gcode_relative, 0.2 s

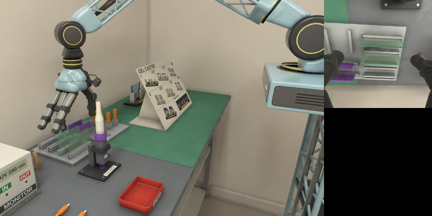R 771 292 140, 0 0 -100, 10 99 0, 115, tips 0 -71 176, 30 124 157, 0 68 178, -30 123 159. Base. Camera 245 932 468, 30 -89 -34, -94 -33 3

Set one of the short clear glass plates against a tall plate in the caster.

G91 G1 X-2.1 Y8.7 Z-8.3 A0.0 B0.0 C0.0 S115.1
